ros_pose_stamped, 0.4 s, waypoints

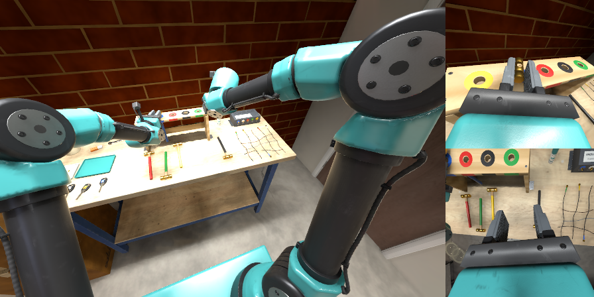R 641 -175 300, 66 10 -75, 14 -99 0, 48. L 803 79 224, 92 -40 1, -40 -92 0, 20. Camera 48 -27 626, 69 -23 -69, -32 -95 0
right_pose: {position: {x: 0.6405, y: -0.1751, z: 0.2996}, orientation: {x: -0.933, y: -0.066, z: -0.353, w: 0.026}}
right_gripper: {position: 0.0481}
left_pose: {position: {x: 0.8028, y: 0.0786, z: 0.2239}, orientation: {x: 0.689, y: -0.143, z: 0.695, w: 0.146}}
left_gripper: {position: 0.0196}

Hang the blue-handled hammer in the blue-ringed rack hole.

left_pose: {position: {x: 0.8029, y: 0.0786, z: 0.2211}, orientation: {x: 0.689, y: -0.143, z: 0.695, w: 0.147}}
left_gripper: {position: 0.0003}
